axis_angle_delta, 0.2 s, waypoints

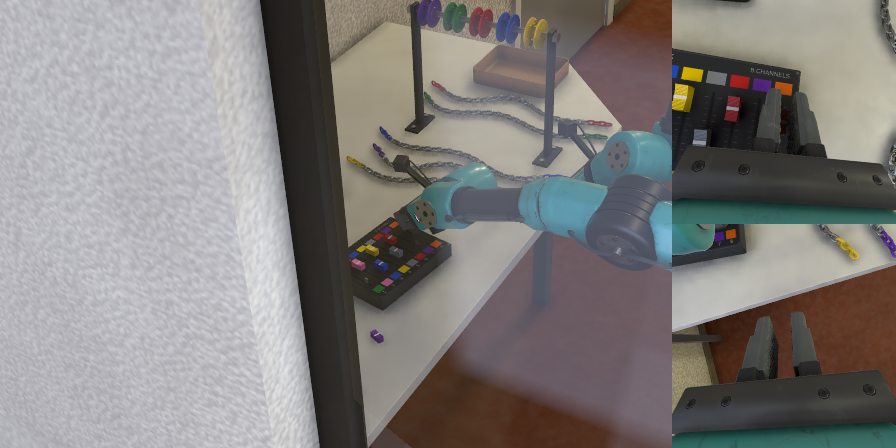R 625 -123 162, 66 -24 -71, -34 -94 0, 17. L 914 -135 64, 72 -28 -63, -36 -93 0, 11. Camera 343 1429 1261, 34 -74 -58, -93 -36 -8

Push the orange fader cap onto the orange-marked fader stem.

right position: 0.0 0.0 0.0; rotation: -0.55 0.64 0.53 0.4
left position: -0.1 0.0 -1.2; rotation: 0.17 0.28 -0.95 0.9; gripper: 0.0
